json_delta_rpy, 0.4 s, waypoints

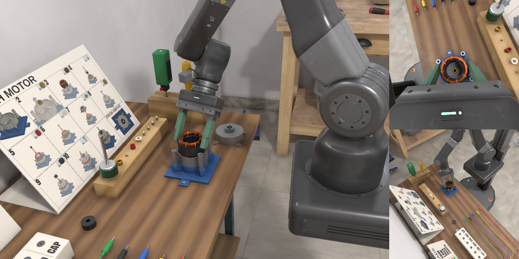R 425 -40 88, 17 55 -82, 96 -30 0, 70. Camera 178 674 579, 27 -81 -52, -96 -27 -7

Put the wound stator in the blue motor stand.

{"arm": {"position": {"x": 0.4, "y": 0.3, "z": -7.2}, "rotation": {"roll": 0.1, "pitch": 0.0, "yaw": 0.0}, "grip": 0.73}}
